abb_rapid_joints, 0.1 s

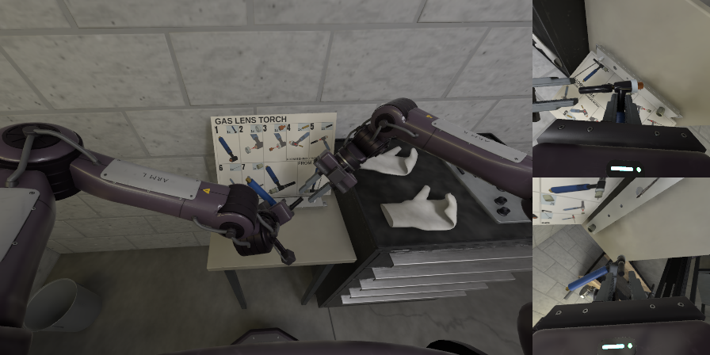R joints 80 53 -84 89 -71 37 -25, 480 -140 180, -22 68 -70, -49 -69 -53, 26. L joints 91 18 -112 118 -48 -55 -160, 459 -58 135, 68 -32 -66, -18 80 -57, 13. Torso joints 803. Base. Camera 135 -6 651, 66 -4 -75, -6 -100 0
T_ROB_R: MoveAbsJ [80.2,52.8,-84.1,89.1,-71.3,37.1,-24.7], vmax, fine, tool0;
T_ROB_R: g_MoveTo 26.1;
T_ROB_L: MoveAbsJ [91.0,18.3,-112.1,118.2,-47.9,-55.1,-160.1], vmax, fine, tool0;
T_ROB_L: g_MoveTo 12.5;
Set_torso [802.9];
Set_base [0.0,0.0,0.0];

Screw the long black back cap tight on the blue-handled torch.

T_ROB_R: MoveAbsJ [79.7,52.5,-84.1,89.2,-70.8,36.7,-24.3], vmax, fine, tool0;
T_ROB_L: MoveAbsJ [91.1,18.3,-112.0,118.3,-48.0,-55.1,-160.0], vmax, fine, tool0;
T_ROB_L: g_MoveTo 0.3;
Set_base [0.1,0.0,0.0];
